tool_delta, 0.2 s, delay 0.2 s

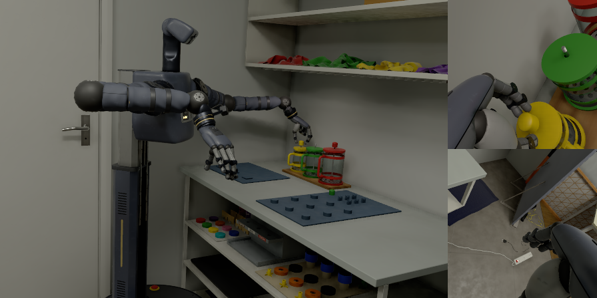R 7 324 1362, 0 100 0, 70 0 -72, 96, tips 15 -12 123, 21 106 124, 4 106 125, -13 107 122, -28 104 102. L 428 394 2419, -1 100 0, -100 -1 8, 30, tips 15 -23 124, 24 -68 126, 7 -68 125, -10 -43 56, -22 -42 50. Base. Camera 565, 1 19 98, 100 -5 0

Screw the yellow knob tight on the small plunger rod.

R500501501 L501498500500501417501t500500500i500499500m499499500r500501508l501502507 B500500500
